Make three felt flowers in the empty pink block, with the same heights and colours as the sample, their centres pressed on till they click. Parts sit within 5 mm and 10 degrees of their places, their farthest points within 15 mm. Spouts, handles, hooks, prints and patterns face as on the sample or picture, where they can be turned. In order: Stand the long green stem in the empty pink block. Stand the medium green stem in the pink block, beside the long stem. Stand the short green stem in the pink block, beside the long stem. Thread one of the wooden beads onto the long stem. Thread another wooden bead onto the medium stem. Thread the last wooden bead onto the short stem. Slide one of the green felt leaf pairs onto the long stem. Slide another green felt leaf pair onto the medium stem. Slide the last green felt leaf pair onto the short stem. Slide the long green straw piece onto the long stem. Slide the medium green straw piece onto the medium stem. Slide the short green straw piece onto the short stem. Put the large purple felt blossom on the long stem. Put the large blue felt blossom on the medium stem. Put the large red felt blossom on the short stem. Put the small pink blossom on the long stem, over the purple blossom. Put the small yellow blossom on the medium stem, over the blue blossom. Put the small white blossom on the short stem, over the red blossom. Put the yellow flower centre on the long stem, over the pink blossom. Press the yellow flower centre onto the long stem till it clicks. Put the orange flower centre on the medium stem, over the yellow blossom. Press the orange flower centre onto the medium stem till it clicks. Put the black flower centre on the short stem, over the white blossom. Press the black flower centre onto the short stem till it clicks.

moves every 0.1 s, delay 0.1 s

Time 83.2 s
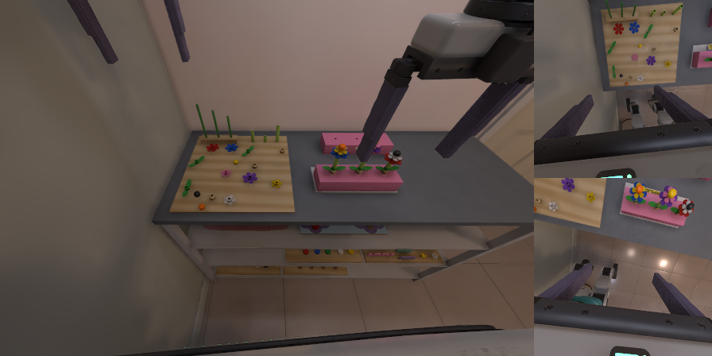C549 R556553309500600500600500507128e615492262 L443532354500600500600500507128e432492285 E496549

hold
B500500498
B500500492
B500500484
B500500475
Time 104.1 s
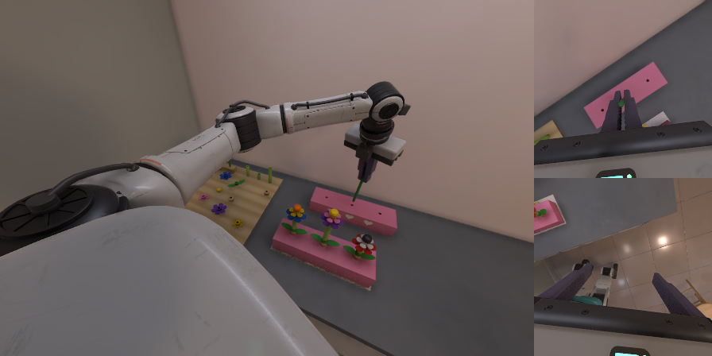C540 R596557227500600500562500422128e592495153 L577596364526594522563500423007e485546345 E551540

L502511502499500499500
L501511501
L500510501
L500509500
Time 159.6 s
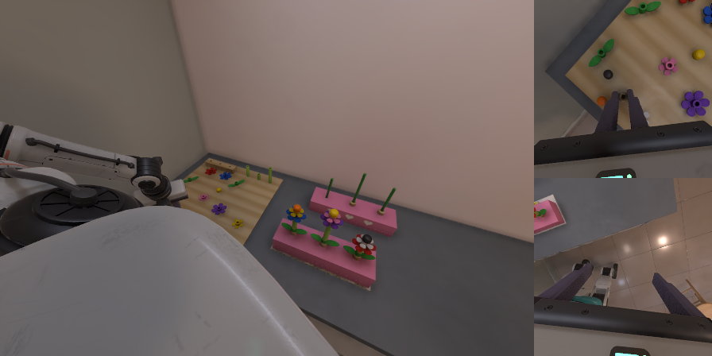C540 R596557227500600500562500422128e592495153 L419634360486594532591500542019e388520300 E551540

L502487500500501500500
L512481501500503500500
L524478503500505500500
L535477506500507501500e502503508
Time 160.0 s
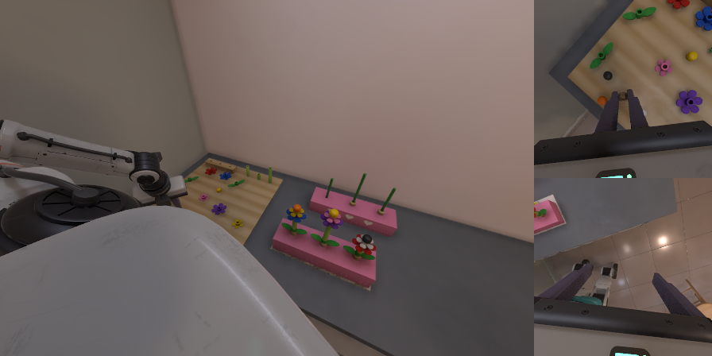C540 R596557227500600500562500422128e592495153 L421629360487594532592499540019e388518298 E551540

L544477508500509500500
L548479509500510500500
L549480509500512500500
L550482510500513500500
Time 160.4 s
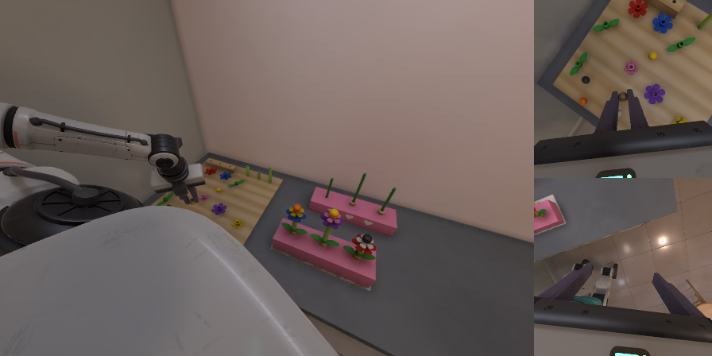C540 R596557227500600500562500422128e592495153 L438619363490594533596500528019e390520304 E551540

L551483510500514499500
L551484510500514499500
L551484509500515500500
L551484509500516500500
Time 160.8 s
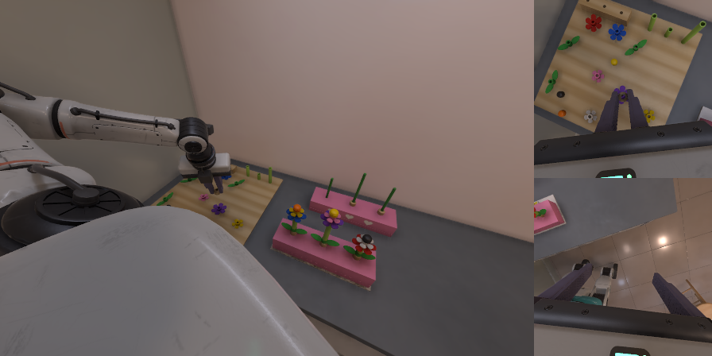C540 R596557227500600500562500422128e592495153 L460611368497594534600500508019e396526317 E551540

L552484509500516500500
L552485507500516499500
L552486506501516499500
L553486505501516500500
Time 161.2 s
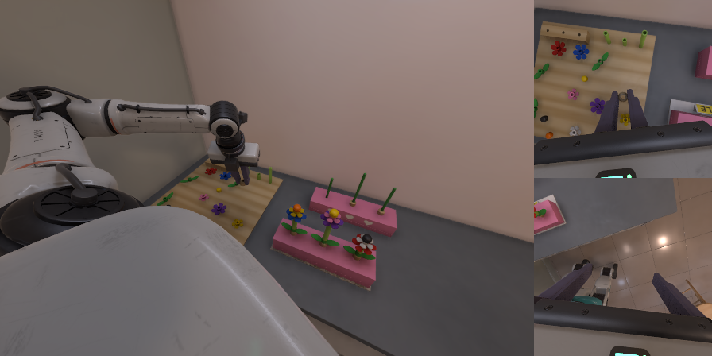C540 R596557227500600500562500422128e592495153 L483604371505594533599500484019e407535330 E551540

L553487504500516500500
L553487503500516500500e540515524
L552488502501515499500
L553488501501514499500
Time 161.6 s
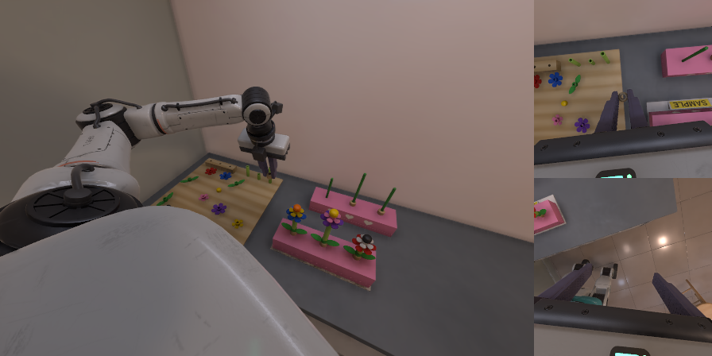C540 R596557227500600500562500422128e592495153 L506598373513594531592500460019e423544342 E551540

L553489500500514500500
L553490500500513500500
L553491500501512499500
L552493500501511499500
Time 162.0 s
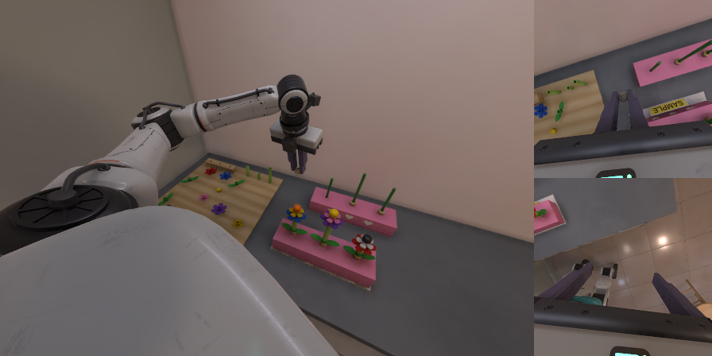C540 R596557227500600500562500422128e592495153 L529593373519594527582500442019e443548349 E551540

L549496500500510499500
L543499501500508499500
L534503501501505499500
L521506501501503499500
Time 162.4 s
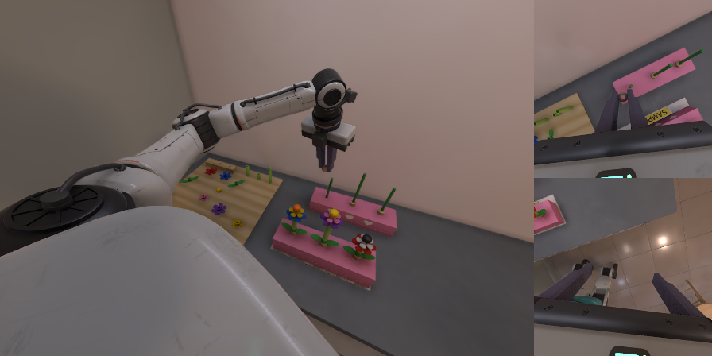C540 R596557227500600500562500422128e592495153 L550592373524594524572500431019e462549350 E551540

L511507501501502500500
L504505501500501500500
hold
hold
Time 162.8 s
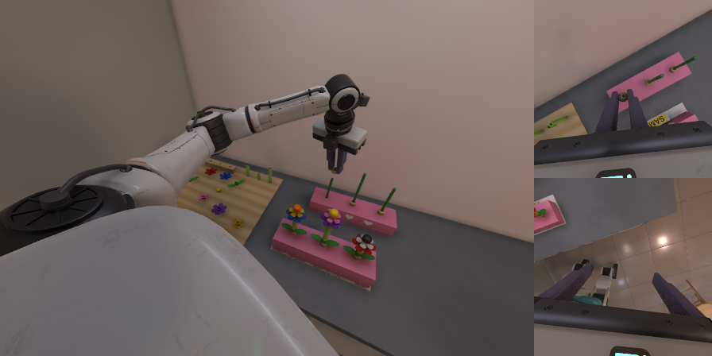C540 R596557227500600500562500422128e592495153 L557594373525594524570500428019e468550349 E551540

hold
L500506499
L499512500500500499500
L499514500
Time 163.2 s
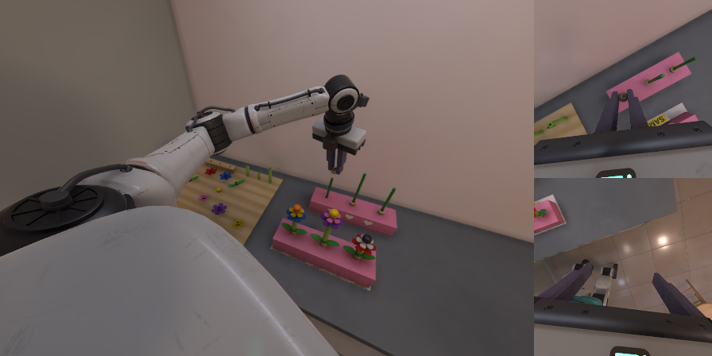C540 R596557227500600500562500422128e592495153 L557595373525594524570500428019e468550349 E551540

L499513500e497502500
L500510500
L500510500
L500517500
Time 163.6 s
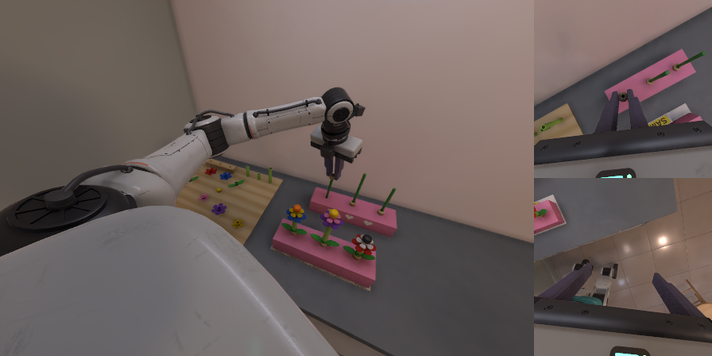C540 R596557227500600500562500422128e592495153 L556601373526594524570499428019e466552349 E551540

L500525501
L500531501
L500534500
L500531500
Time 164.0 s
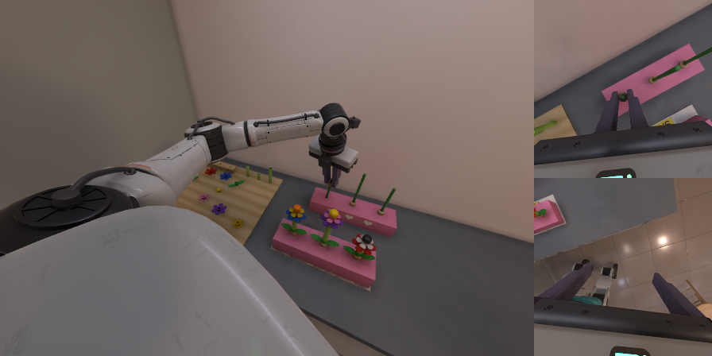C540 R596557227500600500562500422128e592495153 L556610373526594524570499428019e465556348 E551540

L500525500
L500518500
L500512500
hold
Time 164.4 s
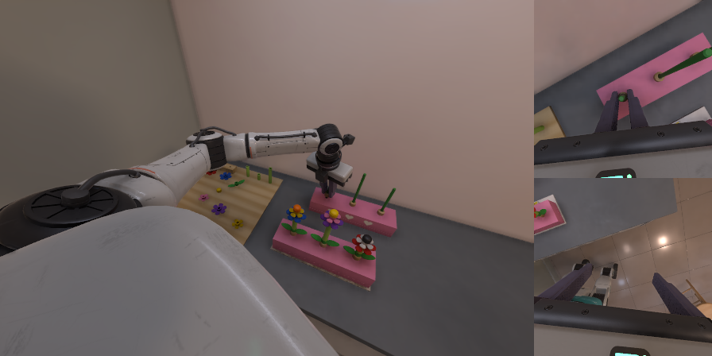C540 R596557227500600500562500422128e592495153 L556622373526594524570499428019e465561347 E551540

L500501500
hold
hold
L500500500500500500511
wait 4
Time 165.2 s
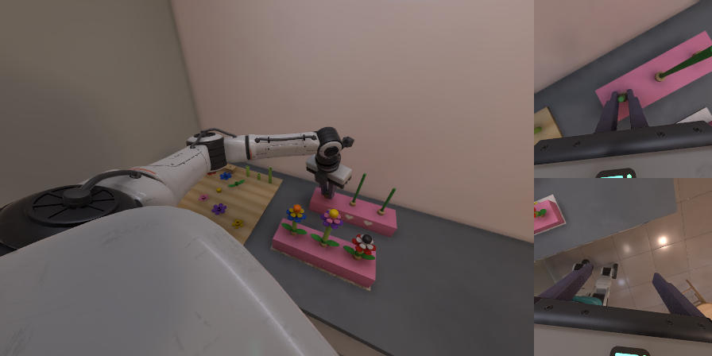C540 R596557227500600500562500422128e592495153 L557623373526594524570499428019e465561347 E551540

hold
L498497498
L494492495
L490486491
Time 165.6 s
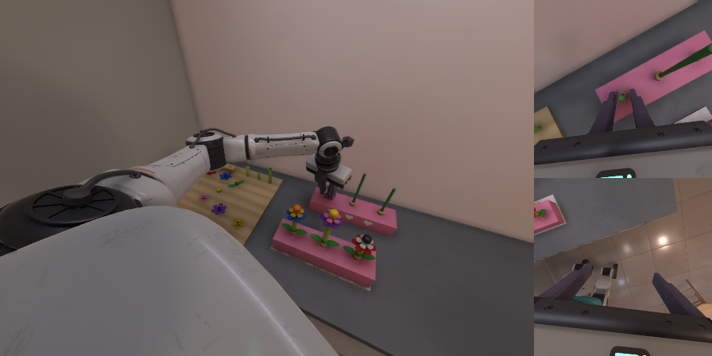C540 R596557227500600500562500422128e592495153 L556622373526594524570499428030e464561347 E551540

L486482488e486491503
L479481492500498500497e481489503
L469483501499495501500e473489502
L460488511499493501500e469488501
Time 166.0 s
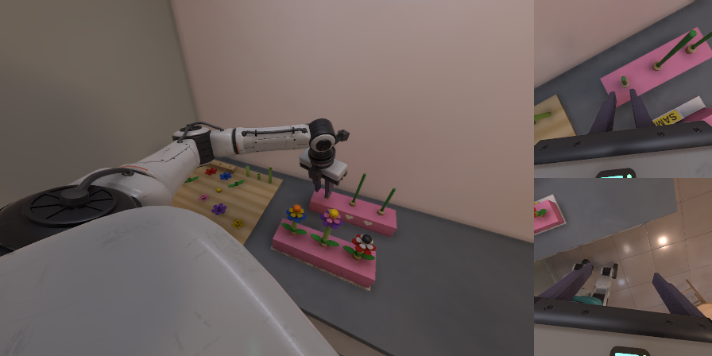C540 R596557227500600500562500422128e592495153 L548615369525593525571500430030e458558348 E551540

L453494518499490501500
L450499522499488501500
L449502523498487501500
L449504524498486501500
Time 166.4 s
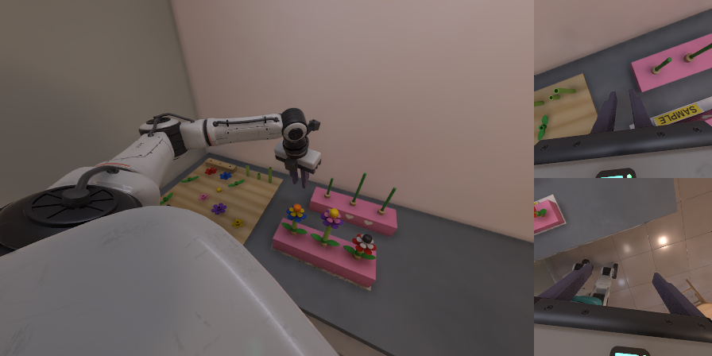C540 R596556227500600500562500422128e592495153 L528612377520594527581499442027e442553348 E551540

L449506524498485502500
L450508524499484502500
L450509523499484501500
L449510523499485501500
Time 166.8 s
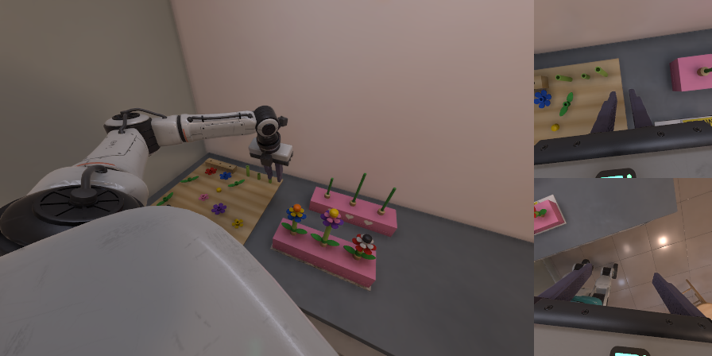C540 R596556227500600500562500422128e592495153 L506615388512595529592500462027e428549344 E551540

L449510523499486501500
L451511522498487500500
L452511521499488500500
L456511519499490501500
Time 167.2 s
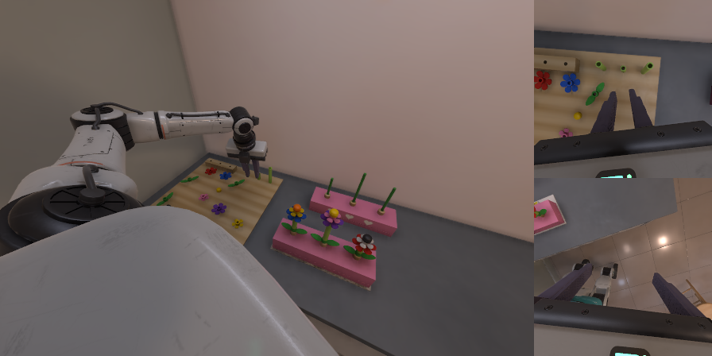C540 R596557227500600500562500422128e592495153 L484619398506596528598499482027e418544339 E551540

L463510516499492501500
L472509512500495500500
L482507507500497500500
L491505504
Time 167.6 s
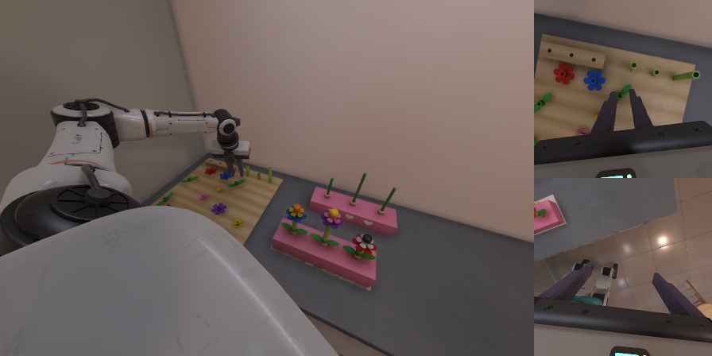C540 R596556227500600500562500422128e592495153 L469624404503596528600500492027e414541336 E551540

L497502501
hold
L500500500
hold
L501504500
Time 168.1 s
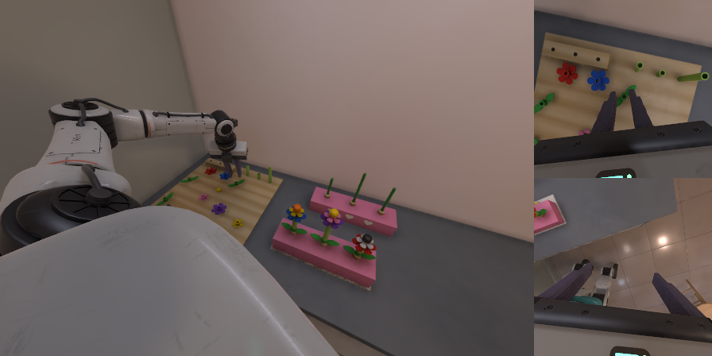C540 R596556227500600500562500422128e592495153 L467625404502596528600500493027e413540336 E551540

L501510500
L500515500
L500518500
L500516500500500500497
